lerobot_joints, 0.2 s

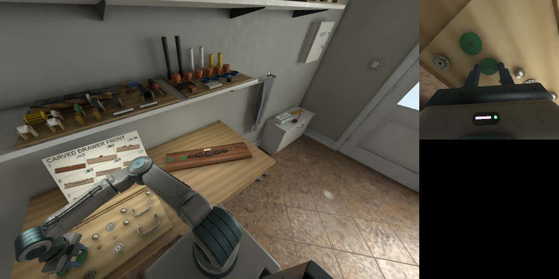R joints -4 93 86 94 -92 86 43, 421 416 29, -1 0 -100, 82 -57 0, 39. Torso joints 590. Base. Camera -14 94 769, 55 -50 -67, -67 -74 0
{"j1.pos": -4.3, "j2.pos": 92.6, "j3.pos": 85.6, "j4.pos": 93.8, "j5.pos": -92.3, "j6.pos": 85.9, "j7.pos": 43.4, "grip.pos": 36, "t1.pos": 590.1, "forward.pos": 0.0, "left.pos": 0.0, "turn_left.pos": 0.0}

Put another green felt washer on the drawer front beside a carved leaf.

{"j1.pos": -4.0, "j2.pos": 90.8, "j3.pos": 86.6, "j4.pos": 94.3, "j5.pos": -90.5, "j6.pos": 86.8, "j7.pos": 43.4, "grip.pos": 25, "t1.pos": 590.1, "forward.pos": 0.0, "left.pos": 0.0, "turn_left.pos": 0.0}
